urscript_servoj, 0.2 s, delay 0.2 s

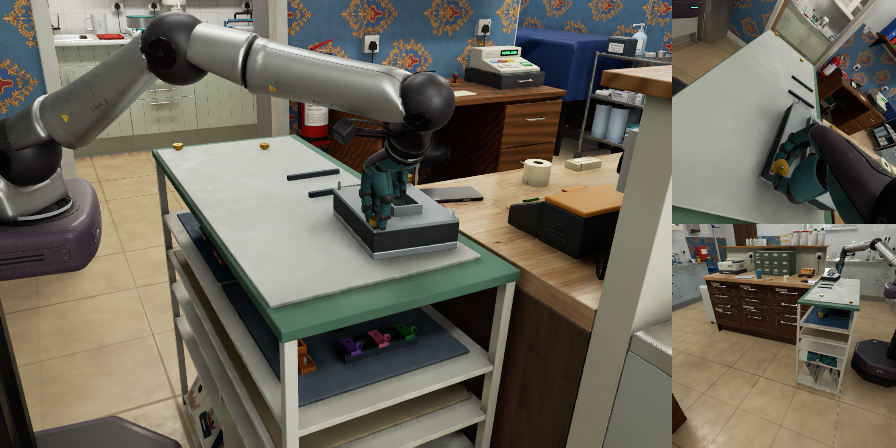R joints 35 60 2 38 30 100 -120, 590 -256 940, 0 0 -100, 6 100 0, 16, tips 14 32 124, 23 63 124, 5 63 124, -9 40 64, -21 39 57. Torso joints 610. Base. Camera 236 -1029 1294, 31 86 -40, 94 -34 2
servoj([0.6147, 1.0462, 0.0333, 0.6714, 0.5267, 1.7510, -2.0938])
rq_move(213)
set_thumb([0.014, 0.032, 0.124])
set_index([0.023, 0.063, 0.124])
set_middle([0.005, 0.063, 0.124])
set_ring([-0.009, 0.040, 0.064])
set_little([-0.021, 0.039, 0.057])
set_torso([0.610])
set_base([0.000, 0.000, 0.0000])

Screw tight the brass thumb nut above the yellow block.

servoj([0.6150, 0.7966, -0.0510, 1.1221, 0.7190, 1.2588, -1.7428])
rq_move(255)
set_thumb([0.021, 0.073, 0.101])
set_index([0.020, 0.042, 0.116])
set_middle([0.006, 0.043, 0.115])
set_ring([-0.009, 0.040, 0.059])
set_little([-0.020, 0.040, 0.054])
set_base([0.000, 0.000, 0.0002])
